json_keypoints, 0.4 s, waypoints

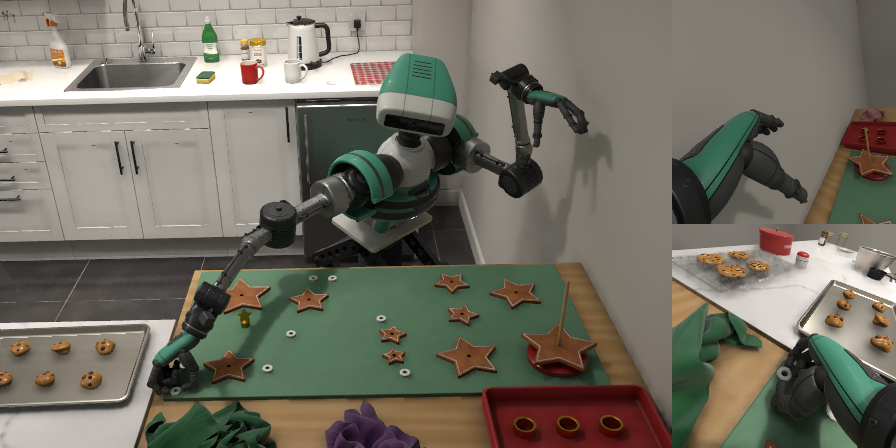R 246 -956 7, 36 -22 -91, -51 -86 1, 11, tips 18 28 105, 18 65 106, 6 43 71, -10 40 63, -21 39 57. L 546 4 391, 51 -38 -77, -84 -6 -53, 96, tips 15 12 123, 21 -106 124, 4 -106 125, -12 -107 122, -28 -104 102. Base. Camera 1372 -1542 1093, -63 60 -49, 70 71 -3
{"right": {"points": [203.0, -929.4, 116.0, 254.4, -942.7, 7.2, 238.3, -969.4, 7.4], "thumb": [17.8, 28.1, 104.9], "index": [17.7, 65.1, 106.3], "middle": [6.1, 43.4, 71.1], "ring": [-9.6, 40.1, 63.2], "little": [-20.8, 38.8, 56.8]}, "left": {"points": [484.7, 50.0, 483.2, 497.1, 0.4, 360.1, 595.1, 7.7, 421.7], "thumb": [15.2, 12.0, 123.1], "index": [21.1, -105.7, 124.2], "middle": [4.0, -106.3, 125.3], "ring": [-12.5, -106.9, 121.5], "little": [-28.1, -104.4, 102.2]}, "base": [0.0, 0.0, 0.000]}

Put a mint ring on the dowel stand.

{"right": {"points": [202.9, -929.7, 115.3, 253.1, -944.9, 6.5, 239.1, -968.2, 6.7], "thumb": [17.8, 31.1, 104.9], "index": [17.7, 63.1, 106.3], "middle": [6.1, 43.5, 66.1], "ring": [-9.5, 41.0, 58.2], "little": [-20.5, 39.9, 53.0]}, "left": {"points": [484.6, 49.7, 483.2, 497.0, 0.1, 360.2, 595.1, 7.4, 421.8], "thumb": [15.1, 12.0, 123.1]}}
